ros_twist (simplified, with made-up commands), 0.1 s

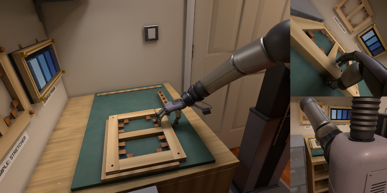R -71 -608 40, -3 -32 -95, -8 -94 32, 49, tips 13 8 104, 20 70 105, 5 68 103, -8 34 53. Base. Camera 437 -761 449, -88 13 -46, 19 98 -8

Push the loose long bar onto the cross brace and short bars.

twist: {linear: {x: -0.208, y: 0.001, z: -0.004}, angular: {x: 0.11, y: -0.05, z: -0.66}}
gripper: {position: 0.054}
thumb: {thumb_x: 0.000, thumb_y: 0.000, thumb_z: 0.000}
index: {index_x: 0.000, index_y: 0.007, index_z: 0.010}
middle: {middle_x: 0.000, middle_y: 0.000, middle_z: 0.000}
ring: {ring_x: 0.000, ring_y: 0.000, ring_z: 0.000}
cmd_vel: {linear: {x: 0.000, y: 0.000}, angular: {z: 0.00}}
